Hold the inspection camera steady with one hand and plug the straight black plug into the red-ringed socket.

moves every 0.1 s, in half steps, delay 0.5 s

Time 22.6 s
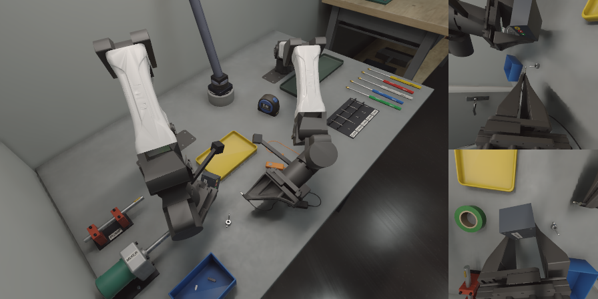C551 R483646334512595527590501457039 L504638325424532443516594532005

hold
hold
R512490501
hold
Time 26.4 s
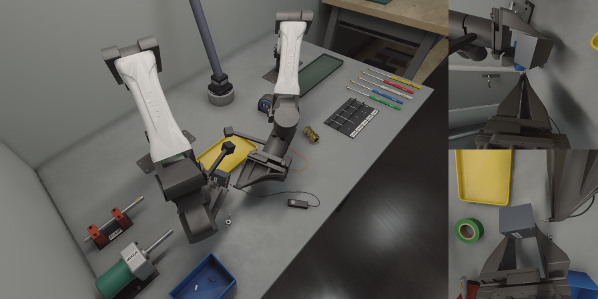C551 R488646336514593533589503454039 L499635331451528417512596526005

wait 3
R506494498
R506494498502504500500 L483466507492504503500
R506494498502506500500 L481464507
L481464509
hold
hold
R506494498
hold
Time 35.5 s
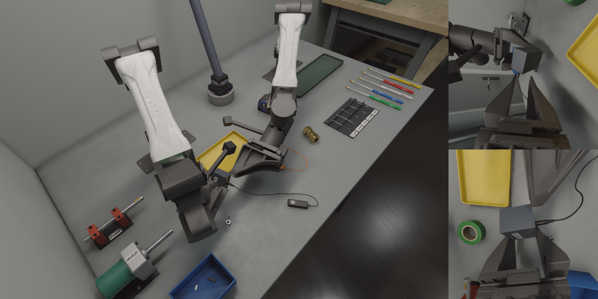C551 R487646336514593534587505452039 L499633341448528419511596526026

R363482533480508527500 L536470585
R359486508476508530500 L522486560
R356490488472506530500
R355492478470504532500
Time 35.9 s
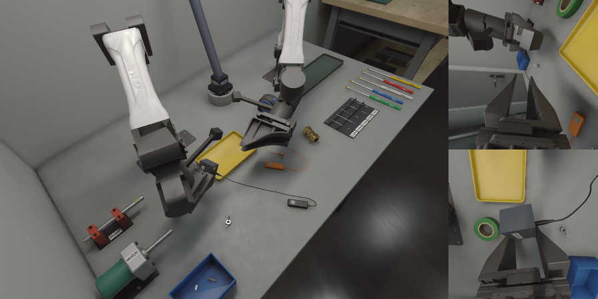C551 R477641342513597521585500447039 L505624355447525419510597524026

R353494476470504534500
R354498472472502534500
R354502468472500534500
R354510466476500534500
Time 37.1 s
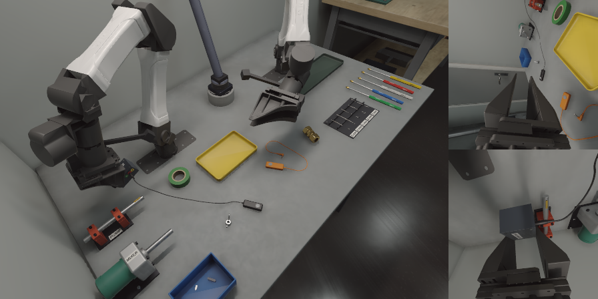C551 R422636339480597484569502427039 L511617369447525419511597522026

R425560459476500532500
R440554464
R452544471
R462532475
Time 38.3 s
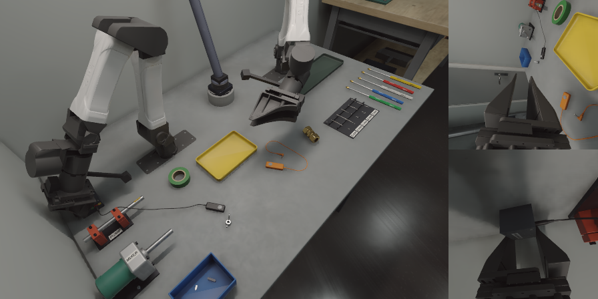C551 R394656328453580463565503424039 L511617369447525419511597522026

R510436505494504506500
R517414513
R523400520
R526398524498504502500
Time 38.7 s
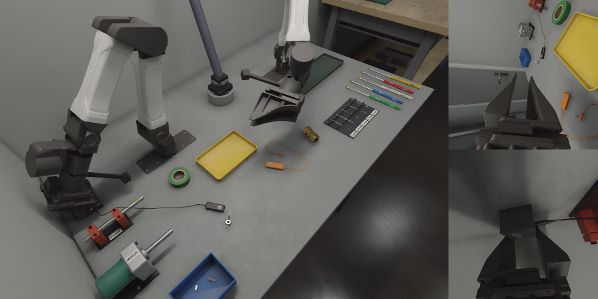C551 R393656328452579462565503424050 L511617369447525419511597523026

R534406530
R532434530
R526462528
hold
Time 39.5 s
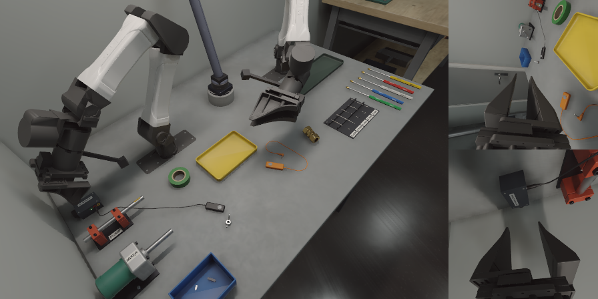C551 R397637329448574457565502424056 L511617369447525419511597523026

hold
hold
hold
hold
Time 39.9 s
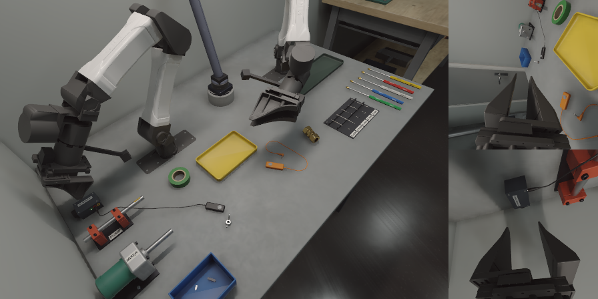C551 R399636332450577460565502424056 L511617369447525419511597523026

hold
hold
hold
hold
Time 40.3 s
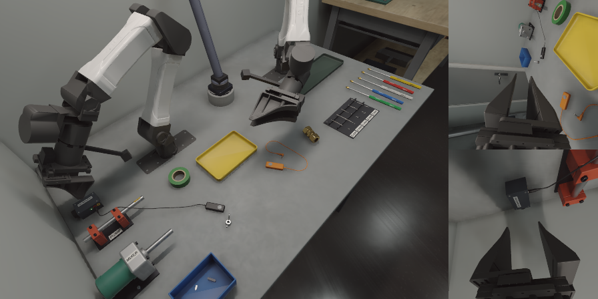C551 R399636332450577460565503424056 L511617369447525419511597523026

hold
hold
hold
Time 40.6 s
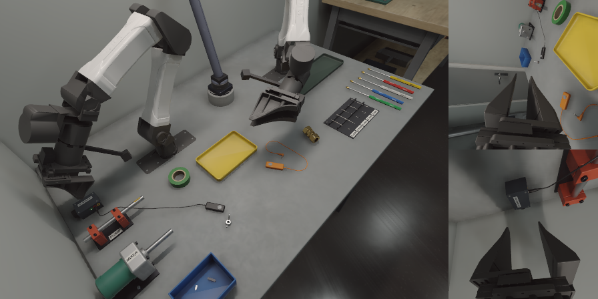C551 R399636332450577460565503424056 L511617369447525419511597523026

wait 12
L505502512
done
